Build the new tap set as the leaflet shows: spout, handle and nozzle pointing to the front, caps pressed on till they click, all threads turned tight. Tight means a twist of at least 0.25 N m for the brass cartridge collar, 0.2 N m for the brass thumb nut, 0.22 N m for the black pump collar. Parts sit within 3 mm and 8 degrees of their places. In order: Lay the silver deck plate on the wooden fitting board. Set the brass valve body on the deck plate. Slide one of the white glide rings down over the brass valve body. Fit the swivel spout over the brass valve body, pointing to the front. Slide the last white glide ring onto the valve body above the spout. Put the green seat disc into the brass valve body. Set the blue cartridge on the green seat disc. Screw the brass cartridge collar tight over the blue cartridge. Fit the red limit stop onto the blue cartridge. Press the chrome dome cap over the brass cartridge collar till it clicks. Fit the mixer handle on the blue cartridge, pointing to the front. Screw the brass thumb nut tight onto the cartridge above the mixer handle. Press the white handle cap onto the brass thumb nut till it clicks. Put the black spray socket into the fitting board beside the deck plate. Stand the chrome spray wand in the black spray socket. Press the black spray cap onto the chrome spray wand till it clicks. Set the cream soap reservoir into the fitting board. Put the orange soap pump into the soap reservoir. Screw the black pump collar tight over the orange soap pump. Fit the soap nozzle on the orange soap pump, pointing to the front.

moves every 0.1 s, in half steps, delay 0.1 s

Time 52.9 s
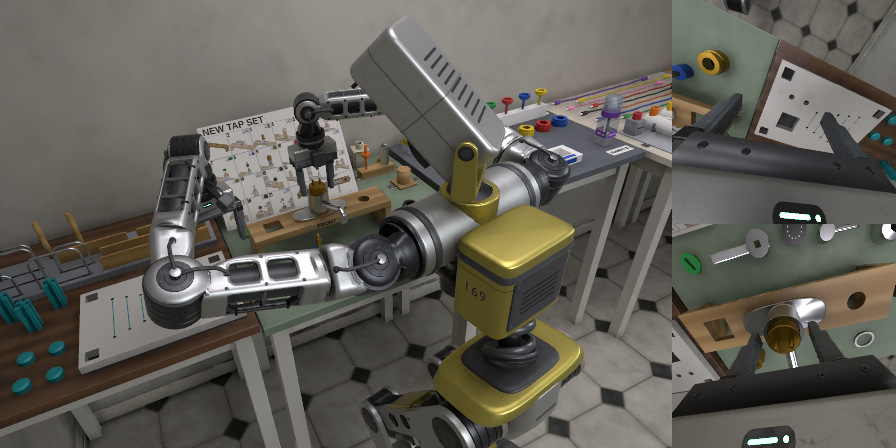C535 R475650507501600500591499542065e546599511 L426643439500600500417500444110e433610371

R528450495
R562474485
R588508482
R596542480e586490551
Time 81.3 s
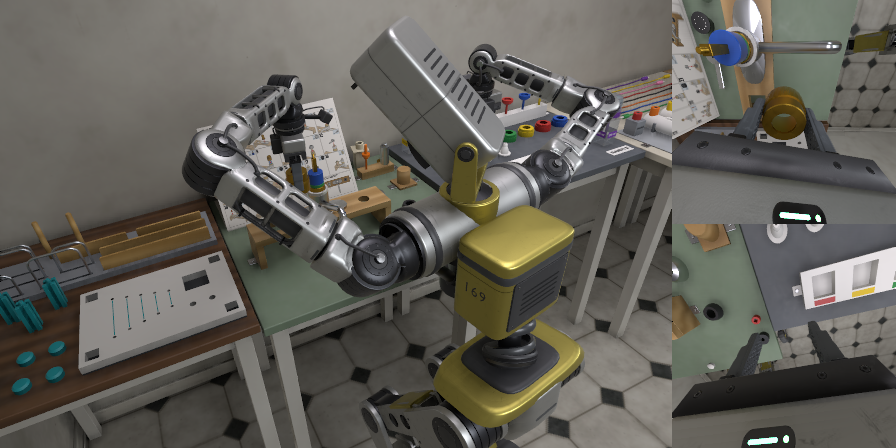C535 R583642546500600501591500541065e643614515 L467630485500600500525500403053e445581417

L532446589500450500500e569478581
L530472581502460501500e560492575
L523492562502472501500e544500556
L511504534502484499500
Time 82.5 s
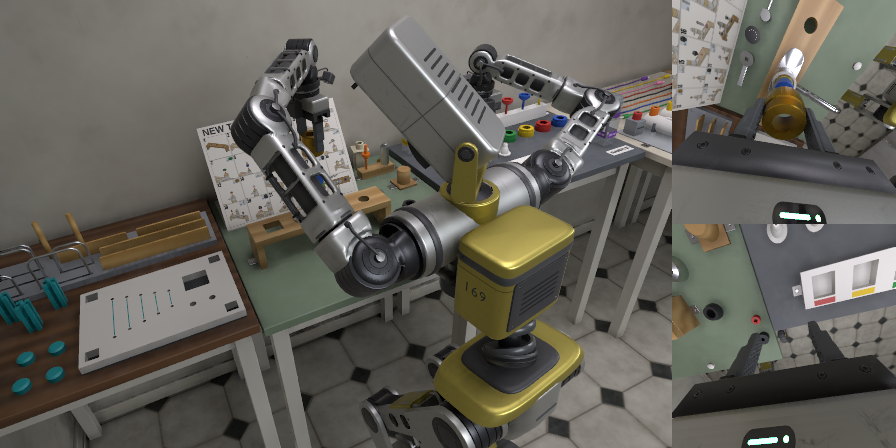C535 R583643546500600501591500541065e643614515 L474622507500600500563500422053e460577437

L500550500
L500542500
L500530500e498504501
L500520500
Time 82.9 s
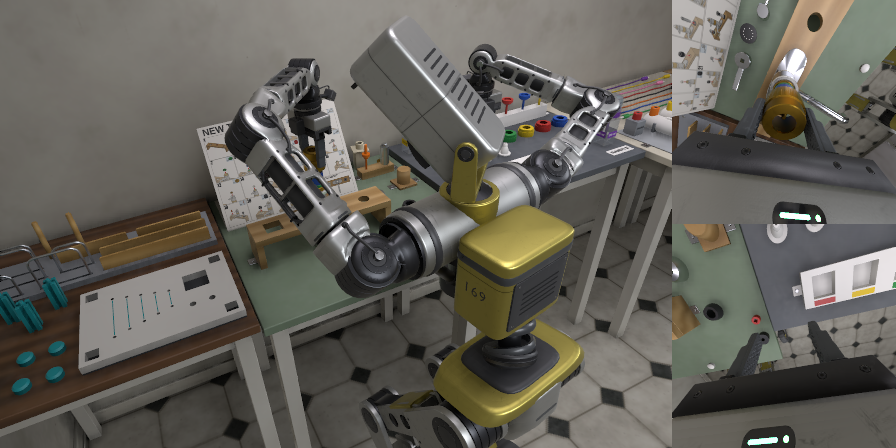C535 R583643546500600501591500541065e643614515 L475632507500600500563500422053e457581437

L500522500
L500530500
L500536500
L500534500
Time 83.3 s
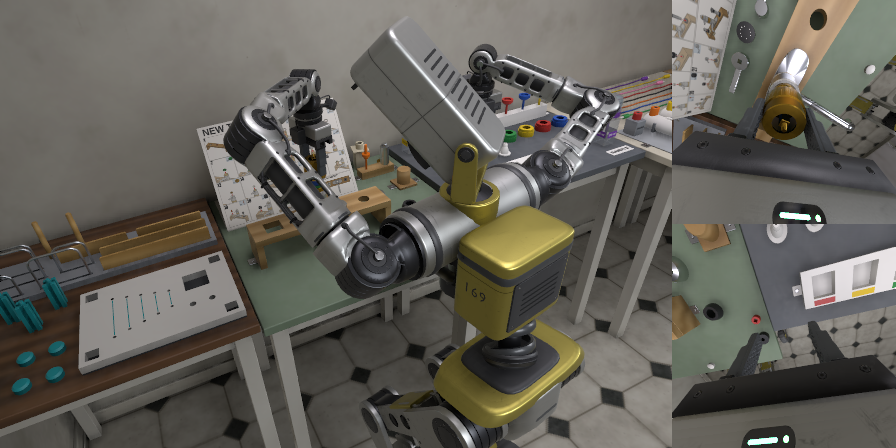C535 R583643546500600501591500541065e643614515 L474638507500600500563500422053e456582437

L499526498
L500516500
L500508500
hold
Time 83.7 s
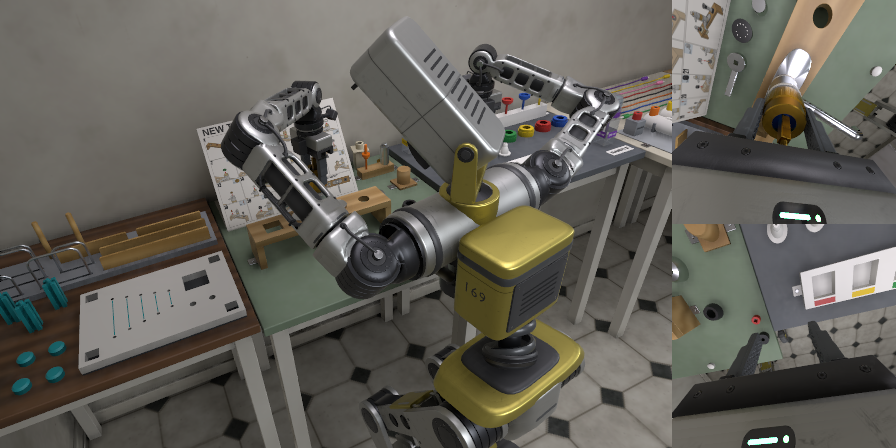C535 R583643546500600501591500541065e643614515 L474644507500600500563500422053e455584438

hold
L500502500500530500500
L500502500500562500500e492508502
L500502500500588500500
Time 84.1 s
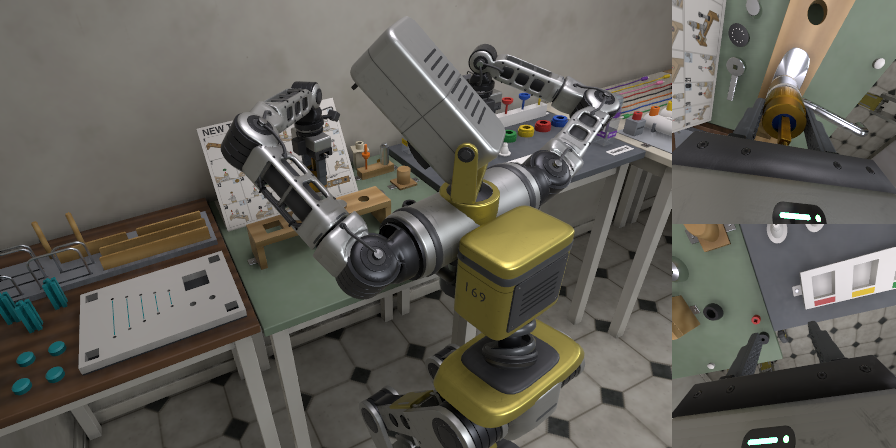C535 R583643546500600501591500541065e643614515 L474644507500600500551500414053e454585438

L500502500500606500500
L500502500500616500500e486522504
L500502500500618500500
L500502500500618500500
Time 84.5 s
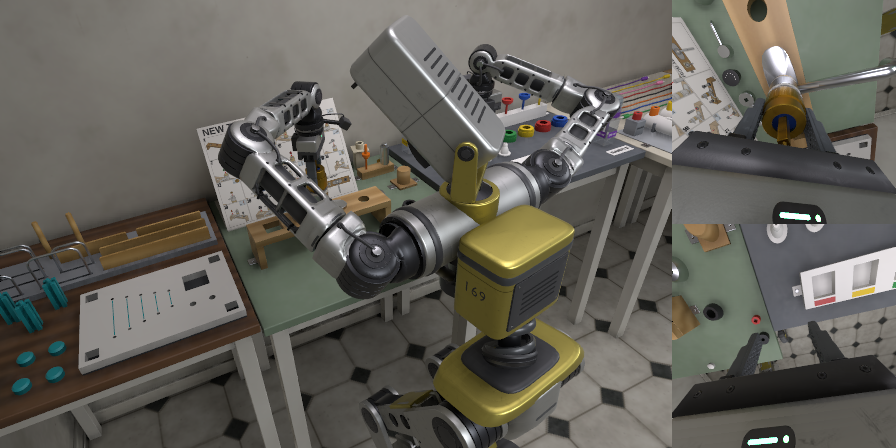C535 R583643546500600501591500541065e643613515 L474644507500600500476500403053e452588439

L500502500500618500500e490520503
L500502500500618500500
L500502500500618500500e492518502
L499502498500618500500
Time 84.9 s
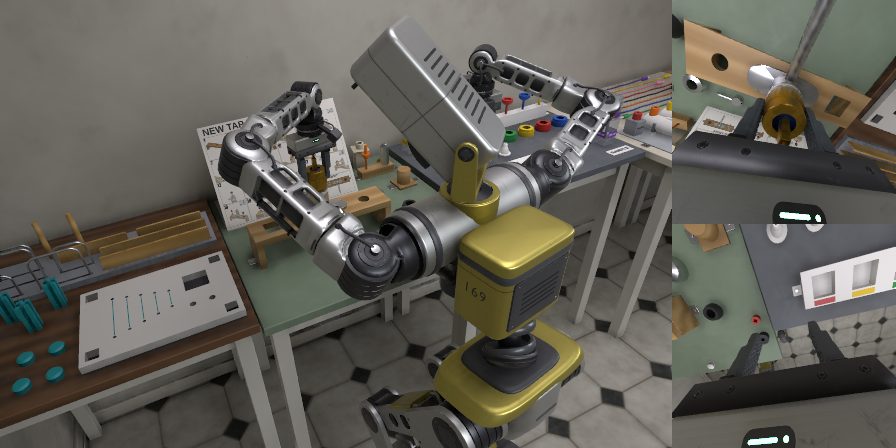C535 R583643546500600501591500541065e643614515 L475644507500600500410500456053e450593440

L499502498500618500500e492516502
L499502498500618500500
L500502500500618500500
L500502500500618500500e495516503
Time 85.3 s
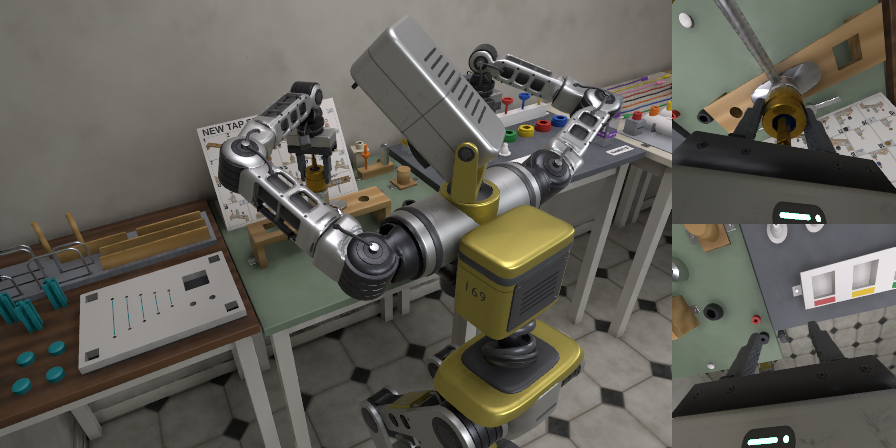C535 R583642546500600501591500541065e643614515 L475644507500600500408500540053e448597440

L500502500500618500500
L500502500500618500500e497512503
L498502501500618500500
L498502501500618500500
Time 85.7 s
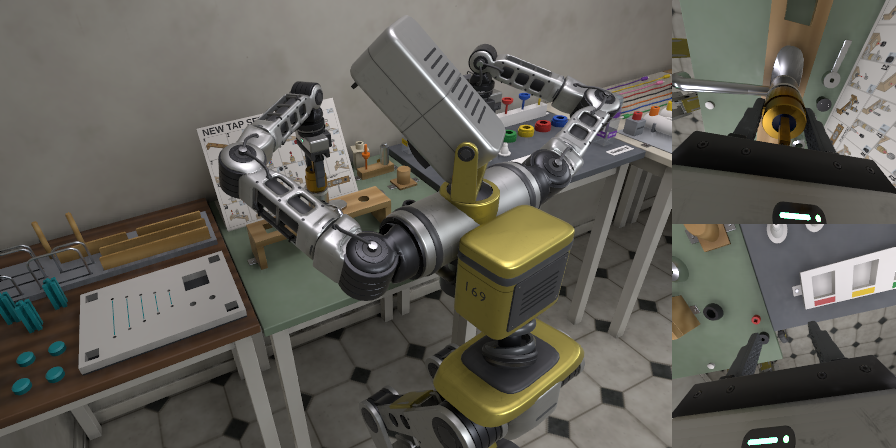C535 R583643546500600501591500541065e643614515 L475644507500600500472500596053e447600441

L498502501500618500500e496514501
L500502500500618500500
L500502500500618500500e499510502
L500502500500620500500
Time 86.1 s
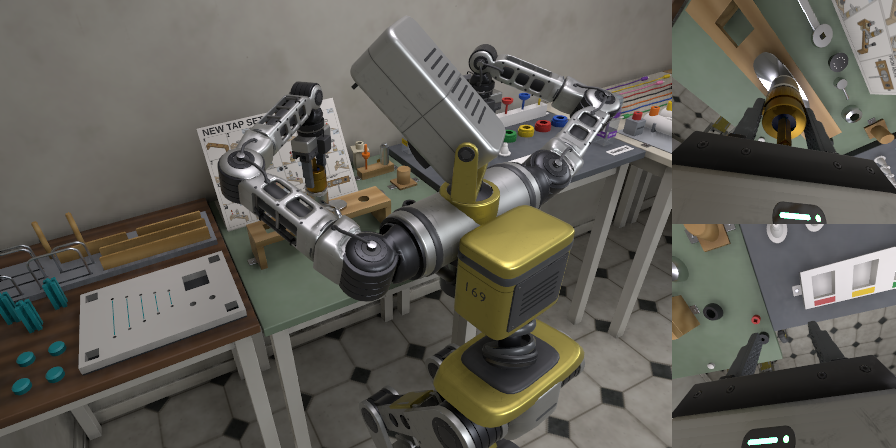C535 R583643546500600501591500541065e643614515 L475644507500600500555500584053e447603442

L500502500500616500500
L500502500500600500500e499508502
L500502500500576500500
L500502500500544500500
